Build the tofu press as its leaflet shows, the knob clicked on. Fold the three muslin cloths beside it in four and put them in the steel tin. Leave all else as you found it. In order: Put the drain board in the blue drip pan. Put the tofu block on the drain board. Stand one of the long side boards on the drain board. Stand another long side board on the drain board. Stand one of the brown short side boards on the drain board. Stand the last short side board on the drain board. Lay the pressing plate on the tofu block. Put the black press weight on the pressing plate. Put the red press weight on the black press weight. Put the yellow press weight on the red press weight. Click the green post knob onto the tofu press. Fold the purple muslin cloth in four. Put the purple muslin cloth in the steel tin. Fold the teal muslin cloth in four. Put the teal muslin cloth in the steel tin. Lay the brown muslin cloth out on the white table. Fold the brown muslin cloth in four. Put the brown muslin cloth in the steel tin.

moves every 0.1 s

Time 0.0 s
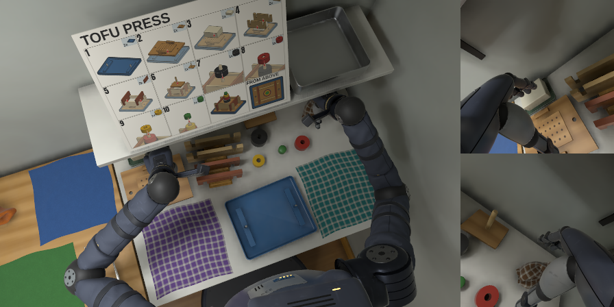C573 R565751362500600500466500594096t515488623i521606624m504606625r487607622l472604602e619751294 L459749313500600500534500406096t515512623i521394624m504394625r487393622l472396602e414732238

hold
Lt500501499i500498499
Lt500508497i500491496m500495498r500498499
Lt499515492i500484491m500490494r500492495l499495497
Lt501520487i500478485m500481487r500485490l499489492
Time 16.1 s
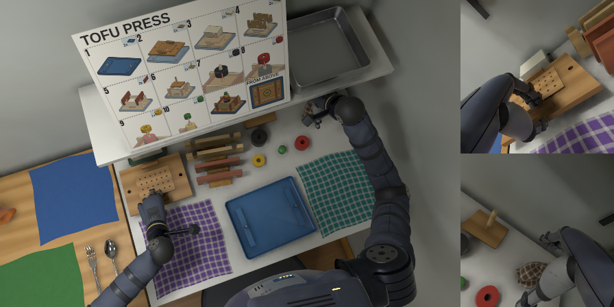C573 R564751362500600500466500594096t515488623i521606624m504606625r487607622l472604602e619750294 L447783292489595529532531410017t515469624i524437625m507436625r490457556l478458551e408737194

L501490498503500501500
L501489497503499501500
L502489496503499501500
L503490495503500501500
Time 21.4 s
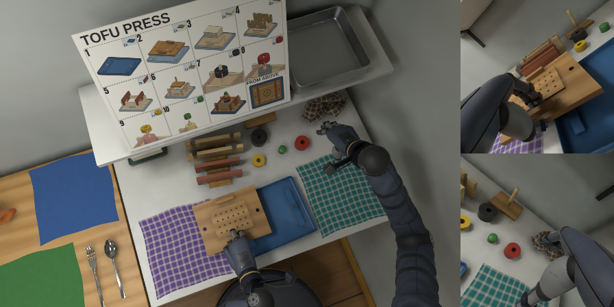C573 R576751330500600500466500594096t515488623i521606624m504606625r487607622l472604602e631750262 L512777263487594533535535413017t514470624i524438625m505437625r490457556l478458551e461771189

L530499504t503474490i498514494m500514492e530506514
L531499503e529505513
L530499503t503472489i498515494m500515492e528504512
L528499503t504471488i497516494m500516492e527503511
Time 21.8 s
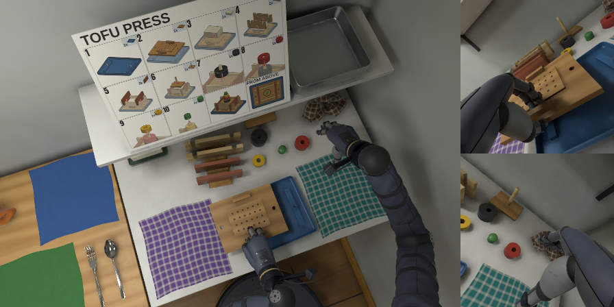C573 R576751330500600500466500594096t515488623i521606624m504606625r487607622l472604602e631750262 L525778264487594532536535413017t514470624i524438625m505437625r490457556l478458551e474774195

L526499504501499500500t504470488e525501509
L524499503e522500508
L521499502
L518499502
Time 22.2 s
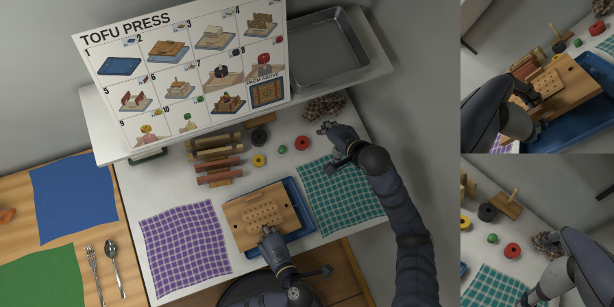C573 R576751330500600500466500594096t515488623i521606624m504606625r487607622l472604602e631750262 L536778266486594532537535414017t514470624i523438625m505437625r490457556l478458551e484774198

L516499502
L513499501e510498508
L511499501e505496511
L508499501e502496511
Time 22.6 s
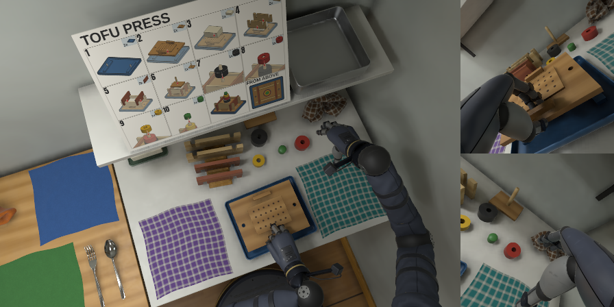C573 R576751329500600500466500594096t515488623i521606624m504606625r487607622l472604602e631750262 L542778267486594532537535414017t514470624i523437625m505437625r490457556l478458551e489773202

L505499500501500500500e501496509
L502499500e500497505
Le500499502
hold
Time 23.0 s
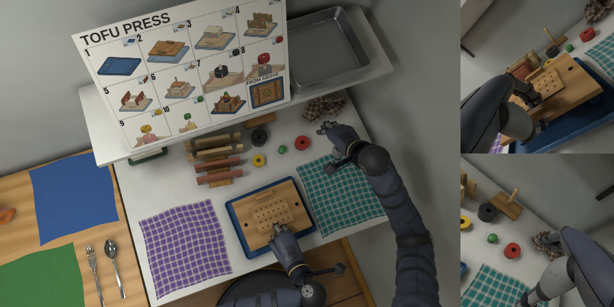C573 R576751330500600500466500594096t515488623i521606624m504606625r487607622l472604602e631750262 L543778267486594532537535414017t514470624i523437625m505437625r490457556l478458551e489772204

hold
L500500499500499500500e499498503
L501502499499499499500e498497505
L501503499e496497506
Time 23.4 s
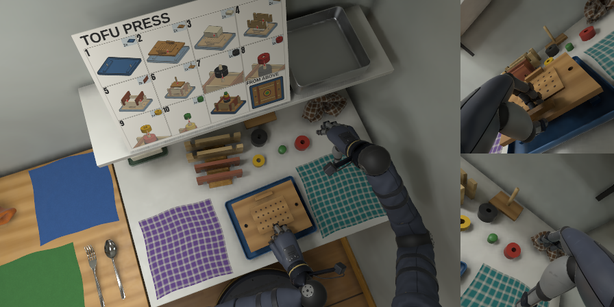C573 R576751330500600500466500594096t515488623i521606624m504606625r487607622l472604602e631750262 L543778267487594531538534414017t514470624i523437625m505437625r490457556l478458551e488772205

L500503499e496497505
L500503499e497499503
L500503500e498500500
L500503500e499500499
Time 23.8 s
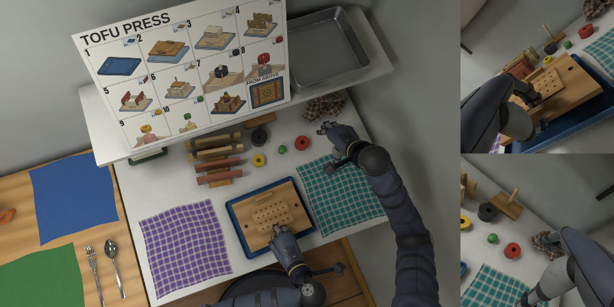C573 R576751330500600500466500594096t515488623i521606624m504606625r487607622l472604602e631750262 L543780267487594531538533414017t514470624i523437625m505437625r490457556l478458551e487771206

L500503500
L500503499
L500503499e502504493
L500503499
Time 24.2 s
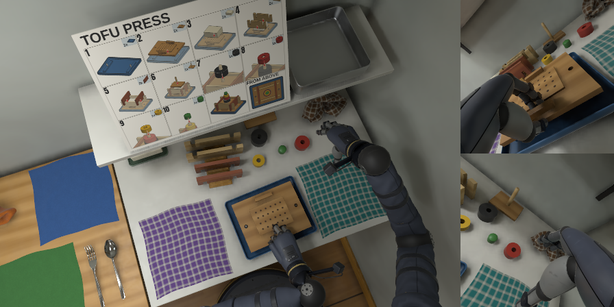C573 R576751330500600500466500594096t515488623i521606624m504606625r487607622l472604602e631750262 L543782267487594531538533414017t514470624i523437625m505437625r490457556l478458551e487772204

L500503499
L500503500
L500503500
L500503500
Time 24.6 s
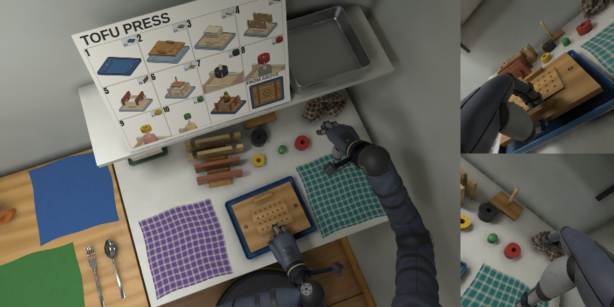C573 R576751330500600500466500594096t515488623i521606624m504606625r487607622l472604602e631750262 L543784267487594531538533414017t514470624i523437625m505437625r490457556l478458551e487772203

L500503499
L500503499
L500502499
L500501500
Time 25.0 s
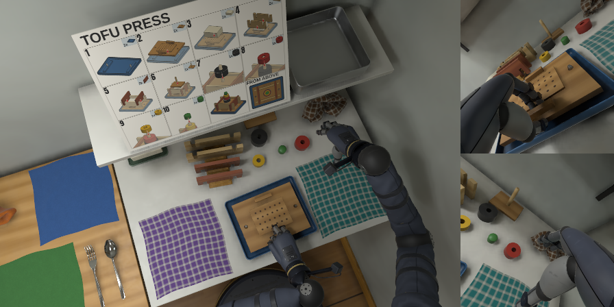C573 R576751330500600500466500594096t515488623i521606624m504606625r487607622l472604602e631750262 L543785267487594531538533414017t514470624i523437625m505437625r490457556l478458551e487773203

hold
hold
L500500500
L500501500500500500500t503478492i498513495m500512494
Lt501492498i500504499m500504498
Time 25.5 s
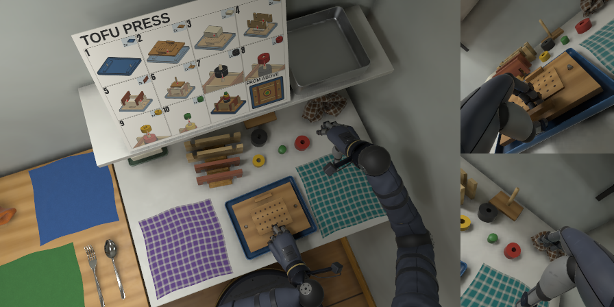C573 R576751329500600500466500594096t515488623i521606624m504606625r487607622l472604602e631750262 L543786267488594530538533414018t514470624i523437625m505437625r490457556l478458551e487773203

L500501499500500500500t500501500i500499500m500499500
Lt500502500i500498500m500498500
Lt500504500i500497500m500498500
L500501500
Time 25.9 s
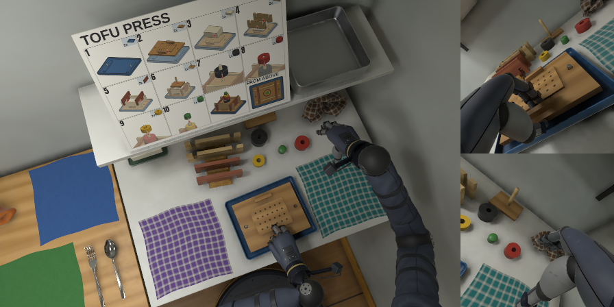C573 R576751329500600500466500594096t515488623i521606624m504606625r487607622l472604602e631750262 L543786267488594530538533414024t514473624i523434625m505434625r490457556l478458551e487773202

Lt500502500m500499500
hold
Li500501500m500499500
hold
hold
Lt500502501m500501500
hold
Lt500503500
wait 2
L500496500
L500492499
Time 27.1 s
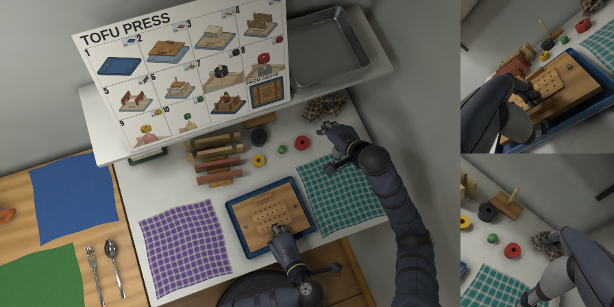C573 R576751329500600500466500594096t515488623i521606624m504606625r487607622l472604602e631750262 L543786267487594530538533414024t514473624i523434625m505434625r490457556l478458551e487773203

L500490500r500500501l500500501
L499489500t501500501i500499500r500502502l500501502
L499489501t501499500r500503503l501502503e499496509
L498488502499501500500m501499500r500502506l501502503e497494511
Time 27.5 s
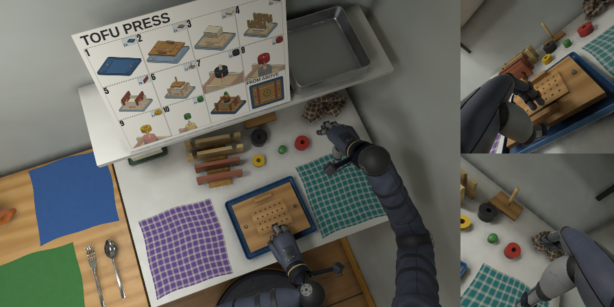C573 R576751329500600500466500594096t515488623i521606624m504606625r487607622l472604602e631750262 L543781267487594530538533414027t514475624i523433625m505434625r490459558l478460552e487772205

L494485504498502499500l501501506e497497506
L490483506497502499500t500499500e497498503
L488481507497503499500r500500502e495497506
L487480508497504499500r500500502l500500502e493495509
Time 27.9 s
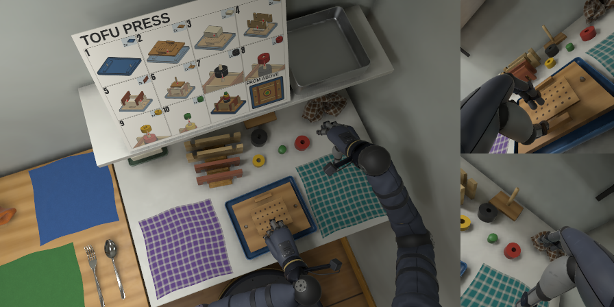C573 R576751329500600500466500594096t515488623i521606624m504606625r487607622l472604602e631750262 L540774269490596527536529411026t515474624i523433625m506433625r490460563l479461558e485770207

L489484506497503500500r500500502e494495508
L493489504498502500500r500500502e496496506
L496495502r500500502
hold
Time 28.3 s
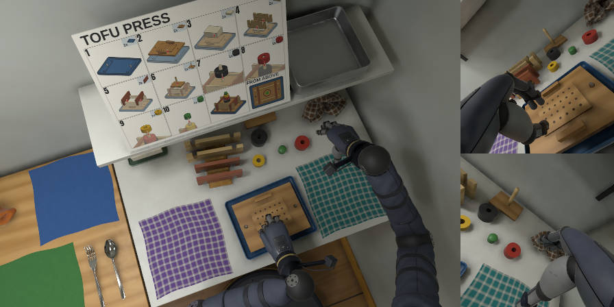C573 R576751329500600500466500594096t515488623i521606624m504606625r487607622l472604602e631750262 L536769271491597525533526409026t515473624i523433625m506433625r490460565l478461559e483769210

L500500500
hold
Li500499500
Lt500504501i500494501m500498500r500500501
Lt500516502i500482502m500488502r500502512l501502505
Lt500529501i499473501m499476502r498488541l501500526
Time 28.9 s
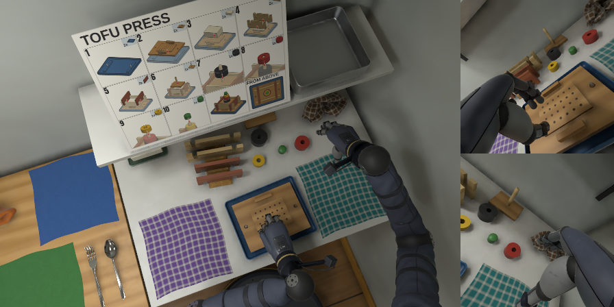C573 R576751329500600500466500594096t515488623i521606624m504606625r487607622l472604602e631750262 L536769271491597525533526409035t515478625i523426627m506430626r490461569l479461560e483769210

Lt501532499i498469498m498471502r496461553l497476546
Lt501524497i498479497m498473499r497435541l492441539
Lt500513497i498489497m499483498r500451518l492437517
Lr501473501l496461499
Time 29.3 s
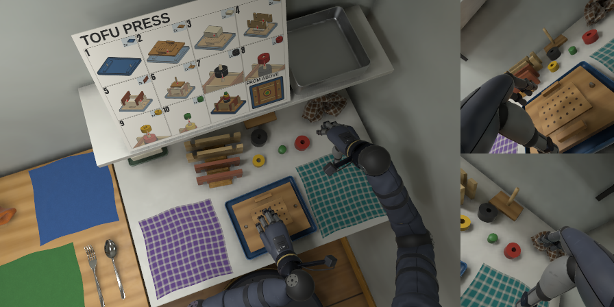C573 R576751329500600500466500594096t515488623i521606624m504606625r487607622l472604602e631750262 L536769271491597525533526409096t515510624i521396625m504396627r487405624l472412609e483769210

Lr501488498l500486495
L499500500t500498500i500501500m500502499r500495498
L494500501t500497501l500498499
L487500502t500498501i500499500
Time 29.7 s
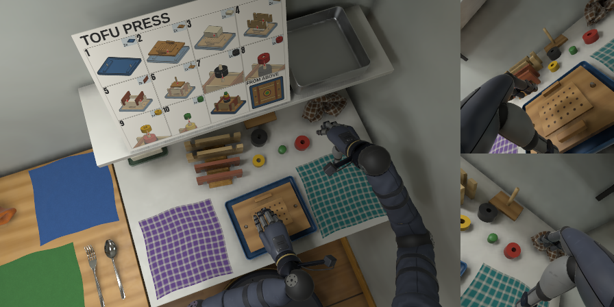C573 R576751329500600500466500594096t515488623i521606624m504606625r487607622l472604602e631750262 L535769271491597525533526409096t515510623i521400626m504396625r488396622l472398604e483769210

L477500503499500500500
L469500505
L462500506499500499500
L457500506499500499500e465496489
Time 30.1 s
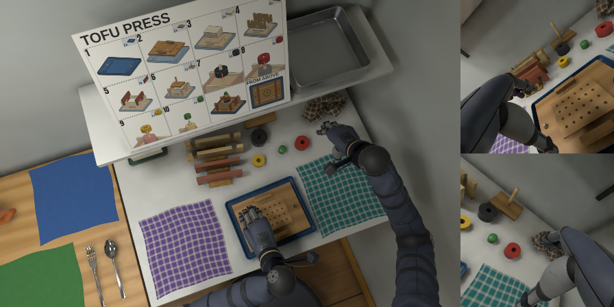C573 R576751329500600500466500594096t515488623i521606624m504606625r487607622l472604602e631750262 L525769273491597524533525409096t515510624i521398625m504397625r488396622l472398604e473769206

L455500506498500499500e463494488
L455499507e465492487
L455499507499500500500e466492485
L455500507499500500500e467491484
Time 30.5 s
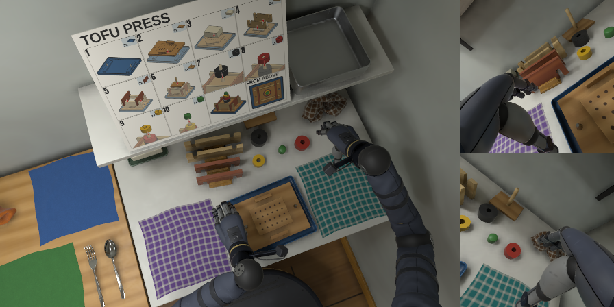C573 R576751329500600500466500594096t515488623i521606624m504606625r487607622l472604602e631750262 L506769275493597521533522408096t515510624i521398625m504396625r488396622l472398604e457766200

L455500506e469489484
L455500506499499500500e470488483
L455500507499499499500
L456500508499500499500
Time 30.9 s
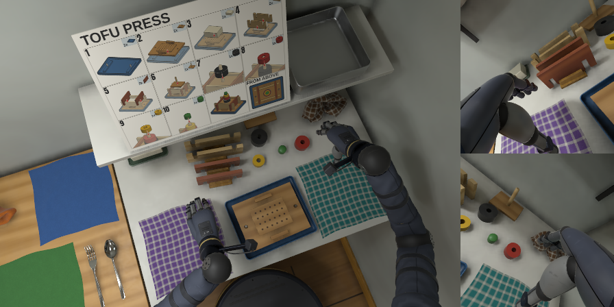C573 R576751329500600500466500594096t515488623i521606624m504606625r487607622l472604602e631750262 L486769278493598519534521408096t515510624i521398625m504396625r488396622l472398604e444761193

L458500510499500500500
L460500513498500500500
L463501516
L465501519499500500500t500499500m500501500
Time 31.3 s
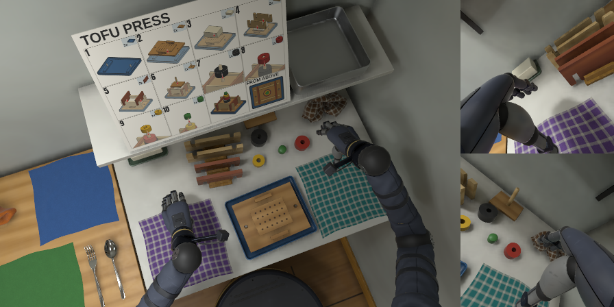C573 R576751329500600500466500594096t515488623i521606624m504606625r487607622l472604602e631750262 L467770284494598517533518407096t515510624i521398625m504396625r488396622l472398604e436755189

L467502523499500500500
L469502526499500499500i501500500r500501500
L472503529499500499500
L475504532499500500500i500498499m500501500l500501500e500491520
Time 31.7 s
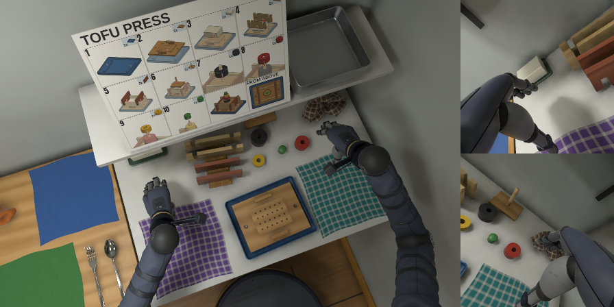C573 R576751329500600500466500594096t515488623i521606624m504606625r487607622l472604602e631750262 L453771295495599515533515407096t515509624i521399626m504397625r488397622l472398604e434751194

L478504536499500500500i500499499e503490525
L480504539499499500500t500499500e506491529
L481504540499499499500t500495502m500502501
L481504540499500499500t500499501i500497499m500501501r500501500
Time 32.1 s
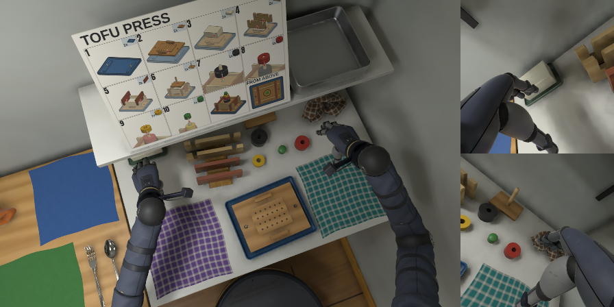C573 R576751329500600500466500594096t515488623i521606624m504606625r487607622l472604602e631751262 L445772309496599512534513407093t515508624i521402627m504398625r488397622l472399604e436747206

L481504541499500500500t500497501i500496499m500502500l500500501
L482505541499500500500t500502500i500497499m500500499r500501500
L482505541499500500500t500499500i500496499m500500499
L483505540499500500500t500494501i500501500m500502500r500501500
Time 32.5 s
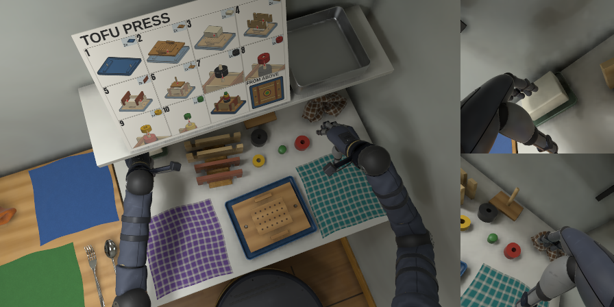C573 R576751329500600500466500594096t515488623i521606624m504606625r487607622l472604602e631750262 L436774326497599510534510407091t515506625i521400626m504400625r488398622l472399604e443740222

L485505535t500501500i500499500m500501501
L488506528500500501500t500497501i500502501m500502501
L492508518t500504499i500500499m500499500
L497508510
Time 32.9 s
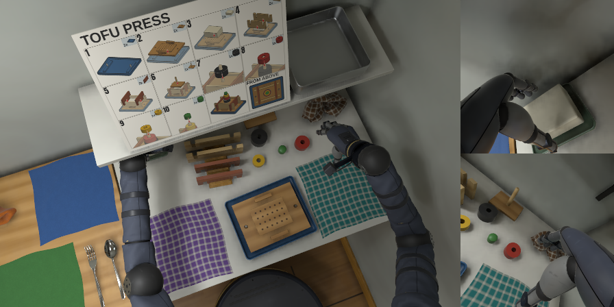C573 R576751330500600500466500594096t515488623i521606624m504606625r487607622l472604602e631750262 L430777341497600508534509406087t515504625i521401626m504401626r488399622l472399604e451730235

L499506503i500498499
Li500495498
L500501500500500500500
hold
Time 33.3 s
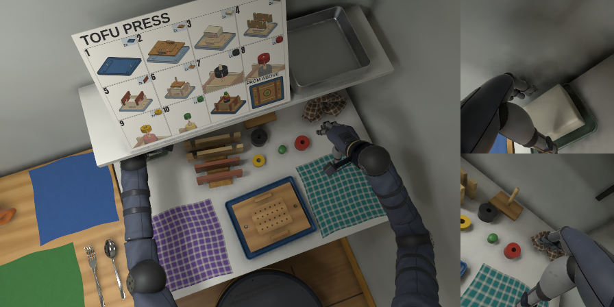C573 R576751329500600500466500594096t515488623i521606624m504606625r487607622l472604602e631750262 L429779342497600508534509406090t515506625i521403627m504400625r488399622l472399604e453729236

hold
L499501501t500502500m500498500r500498500l500499500
L499504502t500503499i500495498m500497500l500499499
L499506502
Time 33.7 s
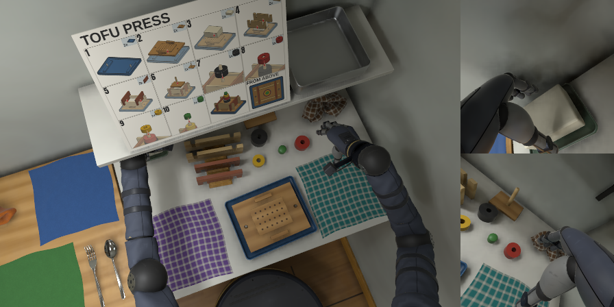C573 R576751329500600500466500594096t515488623i521606624m504606625r487607622l472604602e631750262 L429780342497600508534509406093t515509624i521402627m504398625r488398622l472399604e453728237

L499507502
L500508501
L500509500
L500509500
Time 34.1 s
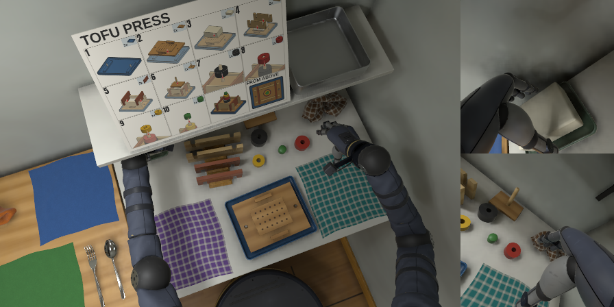C573 R576751329500600500466500594096t515488623i521606624m504606625r487607622l472604602e631750262 L429783343497600508534509406095t515509624i520402627m504397625r488397622l472401605e456728238

L500507500
L500506500
L500505500i501495498
Li501495498
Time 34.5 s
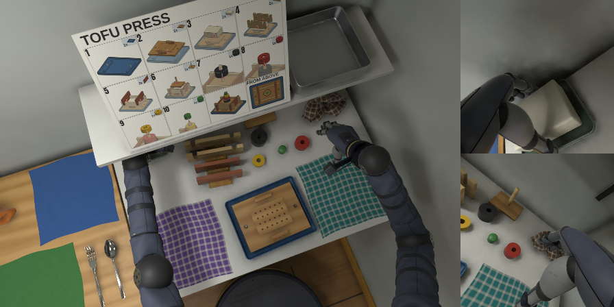C573 R576751329500600500466500594096t515488623i521606624m504606625r487607622l472604602e631750262 L429786343497600509534509406096t515509624i520401626m504397625r488397622l472401605e457727239

Li501494498
hold
L500500499
Li500497499
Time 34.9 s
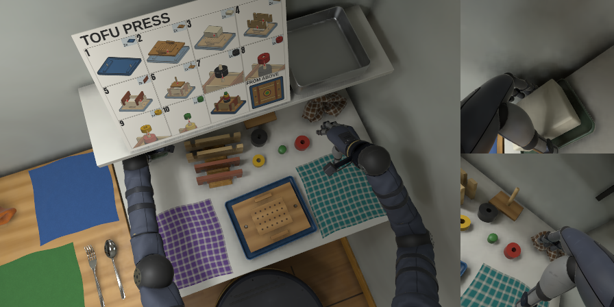C573 R576751329500600500466500594096t515488623i521606624m504606625r487607622l472604602e631751262 L429786343497600508534509406096t515509624i521398625m504397625r488397622l472401605e457727239

Li500499499
Lt500493501i500502500m500504500r500504500l500505502
Lt500485501i500509500m500512500r500512500l500506503
Li500496499m500512500l500505502
Lt500490500m500512500r500511500l500504501
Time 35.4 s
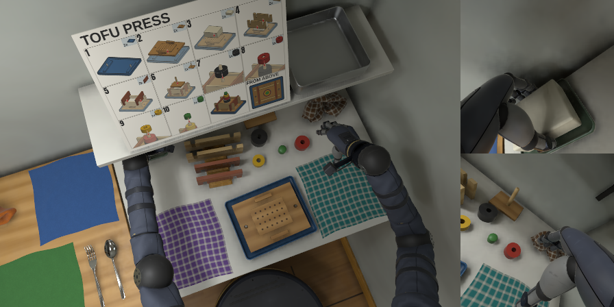C573 R576751329500600500466500594096t515488623i521606624m504606625r487607622l472604602e631750262 L429786343497600508534509406078t515499625i521404626m504407625r488407622l473408608e457727239

Lt500500501i500496499m500497500r500499500l500497499
Lt500494501i500505501m500497500
Lt500487501i500509502m500498500r500496500
Lt500488501m500501500r499500500
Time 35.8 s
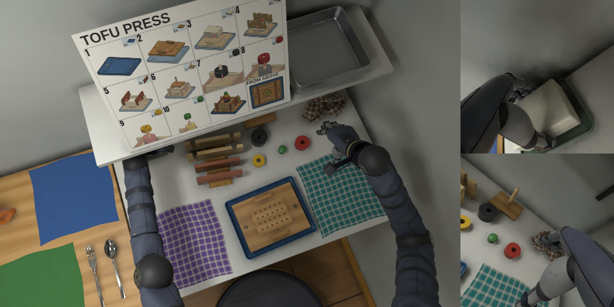C573 R576751329500600500466500594096t515488623i521606624m504606625r487607622l472604602e631750262 L429786343497600508534509406077t515496625i521402626m504406625r488406622l473405607e457727239

Lt500489500i500506501m500504500r500502500l500501500
Lr500502500
Ll500499500
Lt500490500i500504500m500504500r500502500l500501501
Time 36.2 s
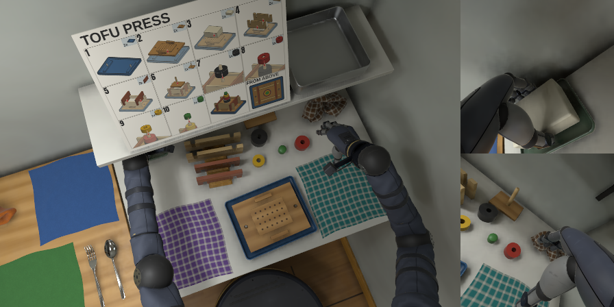C573 R576751329500600500466500594096t515488623i521606624m504606625r487607622l472604602e631750262 L429786343497600508534509406073t515494625i521405627m504407625r488406622l473406607e457727239

Li500504500m500504500
Lt500490500i500504500m500504500r500502500l500499499
Lm500505500r500502500l500501500
Lt500490499r500503500l500502501
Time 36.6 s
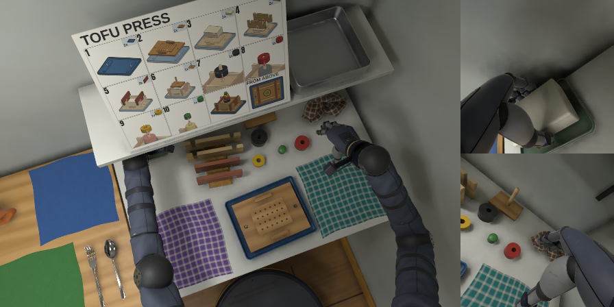C573 R576751329500600500466500594096t515488623i521606624m504606625r487607622l472604602e631750262 L429786343497600508534509406070t515492625i521407626m504408625r488407622l473408608e457727239

Li500503500m500505500
Lt500490499i500504500m500505500r500503500
Lt500489499i500505500m500506499
Lt500488499i500505500m500507499r500503500
hold
Lt500487499i500505500m500507500r500503500
Li500505500m500507500
Li500505500m500508500r500503500
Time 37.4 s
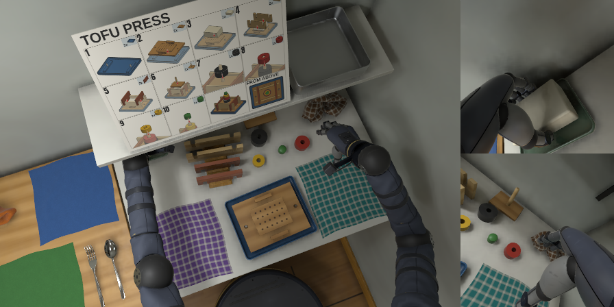C573 R576751330500600500466500594096t515488623i521606624m504606625r487607622l472604602e631750262 L429787343497600508534509406065t516490625i521410626m504411625r487410621l473409609e457728239

hold
Lt499489499m500506500
L500498499t499491499i500503500
Lt499492499i500502500m500505500
Lt499494500i500501500m500504500
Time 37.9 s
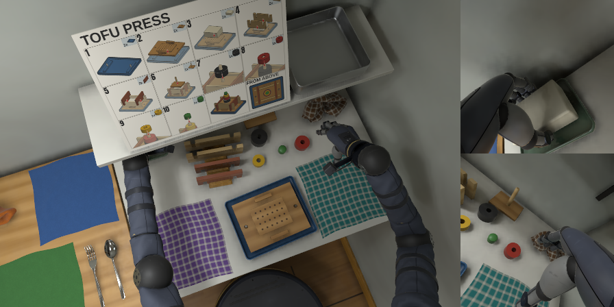C573 R576751330500600500466500594096t515488623i521606624m504606625r487607622l472604602e631751262 L429786343497600508534509406063t515490625i521411626m504412625r487411621l473409609e457728239

Lt499495500i500499500
Lt499496500m500503500
L501497500
L501495500t499493499i500503500m501504499
L500493499t499490499i500504500
